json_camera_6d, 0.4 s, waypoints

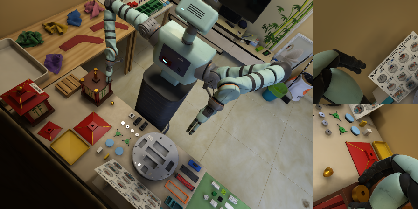R -345 -184 1345, -22 48 85, -13 85 -51, 33, tips 13 16 104, 20 62 105, 5 62 105. L 164 82 797, -22 49 84, 59 -62 52, 81, tips 13 10 103, 18 -89 104, 3 -90 105. Base. Camera 1320, 22 -48 -85
{"right": {"position": [-0.345, -0.184, 1.345], "rotation": [0.966, 0.226, 0.126, -0.131, 0.848, -0.514], "gripper": 0.033, "thumb": [0.013, 0.016, 0.104], "index": [0.020, 0.062, 0.105], "middle": [0.005, 0.062, 0.105]}, "left": {"position": [0.164, 0.082, 0.797], "rotation": [-0.779, -0.611, 0.146, 0.586, -0.624, 0.517], "gripper": 0.081, "thumb": [0.013, 0.010, 0.103], "index": [0.018, -0.089, 0.104], "middle": [0.003, -0.090, 0.105]}, "base": [0.000, 0.000, 0.000]}

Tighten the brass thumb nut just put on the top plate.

{"right": {"position": [-0.346, -0.184, 1.343], "rotation": [0.922, -0.181, 0.342, 0.320, 0.853, -0.412], "gripper": 0.033, "thumb": [0.013, 0.016, 0.104], "index": [0.020, 0.062, 0.105], "middle": [0.006, 0.062, 0.105]}, "left": {"position": [0.163, 0.082, 0.797], "rotation": [-0.778, -0.611, 0.146, 0.586, -0.624, 0.516], "gripper": 0.081, "thumb": [0.013, 0.010, 0.103], "index": [0.018, -0.089, 0.104], "middle": [0.003, -0.090, 0.105]}, "base": [0.000, 0.000, 0.000]}
